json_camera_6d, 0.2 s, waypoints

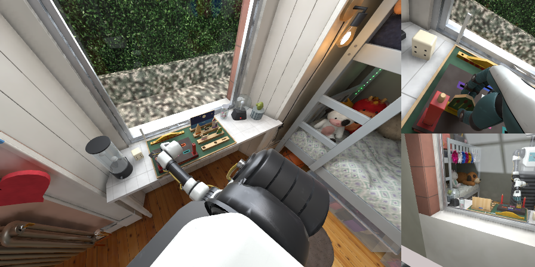R -228 142 848, -20 68 70, -43 -71 57, 21, tips 15 29 125, 23 65 126, 6 65 125, -10 41 64, -22 39 58. Base. Head -47 49. Camera 1549, 0 -66 -75
{"arm": {"position": [-0.228, 0.142, 0.848], "rotation": [-0.882, 0.186, -0.432, -0.426, -0.706, 0.565], "gripper": 0.021, "thumb": [0.015, 0.029, 0.125], "index": [0.023, 0.065, 0.126], "middle": [0.006, 0.065, 0.125], "ring": [-0.010, 0.041, 0.064], "little": [-0.022, 0.039, 0.058]}, "base": [0.000, 0.000, 0.000], "head": [-0.822, 0.852]}

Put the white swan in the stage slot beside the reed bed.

{"arm": {"position": [-0.217, 0.112, 0.823], "rotation": [-0.882, 0.186, -0.432, -0.426, -0.706, 0.565], "gripper": 0.021, "thumb": [0.015, 0.029, 0.125], "index": [0.023, 0.065, 0.126], "middle": [0.007, 0.066, 0.125], "ring": [-0.010, 0.041, 0.065], "little": [-0.022, 0.039, 0.059]}, "base": [0.000, 0.000, 0.000], "head": [-0.820, 0.852]}
